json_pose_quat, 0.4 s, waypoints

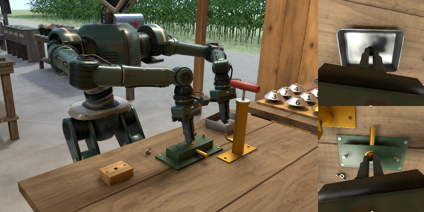R 515 -10 911, 20 5 -98, 26 -96 1, 12. L 434 291 888, 21 -2 -98, -8 -100 0, 12. Base. Camera 1146 -706 1338, -71 63 -32, 66 75 1
{"right": {"position": [0.515, -0.010, 0.911], "rotation": [0.011, -0.986, -0.133, -0.101], "gripper": 0.012}, "left": {"position": [0.434, 0.291, 0.888], "rotation": [0.004, 0.994, -0.038, 0.104], "gripper": 0.012}, "base": [0.000, 0.000, 0.000]}

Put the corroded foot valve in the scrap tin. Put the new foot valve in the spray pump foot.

{"right": {"rotation": [0.008, -0.986, -0.133, -0.103], "gripper": 0.050}, "left": {"rotation": [0.003, 0.994, -0.038, 0.106], "gripper": 0.050}, "base": [0.000, 0.000, 0.001]}
